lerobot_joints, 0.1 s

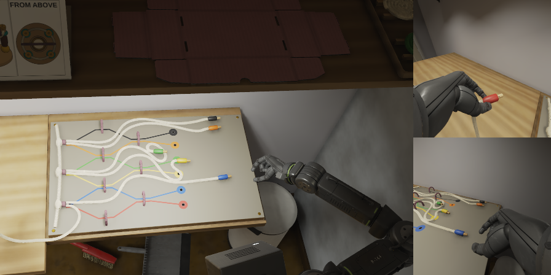R joints 68 82 -76 118 74 -36 62, 502 -263 86, 8 57 -82, 99 -14 0, 12, tips 13 22 104, 13 57 105, 5 36 63, -8 34 56, -17 32 50. L joints 103 93 -92 100 72 -51 80, 531 512 207, 52 -40 -76, -60 -80 1, 4, tips 14 -27 105, 13 -51 106, 6 -38 52, -8 -37 47, -18 -35 43. Torso joints 689. Base. Camera -134 275 1385, 50 -27 -82, -28 -95 14
{"right_j1.pos": 67.6, "right_j2.pos": 81.7, "right_j3.pos": -76.0, "right_j4.pos": 118.3, "right_j5.pos": 74.0, "right_j6.pos": -35.7, "right_j7.pos": 61.6, "right_grip.pos": 15, "right_thumb_x.pos": 12.8, "right_thumb_y.pos": 21.8, "right_thumb_z.pos": 104.2, "right_index_x.pos": 13.2, "right_index_y.pos": 56.8, "right_index_z.pos": 104.9, "right_middle_x.pos": 5.2, "right_middle_y.pos": 36.3, "right_middle_z.pos": 62.6, "right_ring_x.pos": -8.3, "right_ring_y.pos": 33.9, "right_ring_z.pos": 55.9, "right_little_x.pos": -17.5, "right_little_y.pos": 32.4, "right_little_z.pos": 50.2, "left_j1.pos": 103.2, "left_j2.pos": 92.6, "left_j3.pos": -92.4, "left_j4.pos": 99.9, "left_j5.pos": 71.6, "left_j6.pos": -51.5, "left_j7.pos": 80.0, "left_grip.pos": 6, "left_thumb_x.pos": 13.7, "left_thumb_y.pos": -27.3, "left_thumb_z.pos": 104.9, "left_index_x.pos": 13.1, "left_index_y.pos": -50.5, "left_index_z.pos": 106.2, "left_middle_x.pos": 5.5, "left_middle_y.pos": -38.1, "left_middle_z.pos": 52.4, "left_ring_x.pos": -8.1, "left_ring_y.pos": -36.6, "left_ring_z.pos": 46.8, "left_little_x.pos": -18.4, "left_little_y.pos": -35.0, "left_little_z.pos": 43.1, "t1.pos": 689.3, "forward.pos": 0.0, "left.pos": 0.0, "turn_left.pos": 0.0}

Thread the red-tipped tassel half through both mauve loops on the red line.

{"right_j1.pos": 67.3, "right_j2.pos": 76.2, "right_j3.pos": -74.5, "right_j4.pos": 126.5, "right_j5.pos": 59.1, "right_j6.pos": -42.8, "right_j7.pos": 80.1, "right_grip.pos": 15, "right_thumb_x.pos": 12.9, "right_thumb_y.pos": 21.5, "right_thumb_z.pos": 104.2, "right_index_x.pos": 13.2, "right_index_y.pos": 56.9, "right_index_z.pos": 104.9, "right_middle_x.pos": 5.2, "right_middle_y.pos": 36.3, "right_middle_z.pos": 62.8, "right_ring_x.pos": -7.6, "right_ring_y.pos": 33.9, "right_ring_z.pos": 55.5, "right_little_x.pos": -17.2, "right_little_y.pos": 32.4, "right_little_z.pos": 50.2, "left_j1.pos": 96.8, "left_j2.pos": 91.7, "left_j3.pos": -96.9, "left_j4.pos": 97.2, "left_j5.pos": 66.3, "left_j6.pos": -44.3, "left_j7.pos": 82.2, "left_grip.pos": 0, "left_thumb_x.pos": 15.1, "left_thumb_y.pos": -40.3, "left_thumb_z.pos": 100.9, "left_index_x.pos": 15.2, "left_index_y.pos": -37.4, "left_index_z.pos": 101.9, "left_middle_x.pos": 5.5, "left_middle_y.pos": -38.0, "left_middle_z.pos": 53.2, "left_ring_x.pos": -8.2, "left_ring_y.pos": -36.7, "left_ring_z.pos": 46.5, "left_little_x.pos": -18.2, "left_little_y.pos": -35.0, "left_little_z.pos": 43.1, "t1.pos": 689.3, "forward.pos": 0.0, "left.pos": 0.0, "turn_left.pos": 0.0}
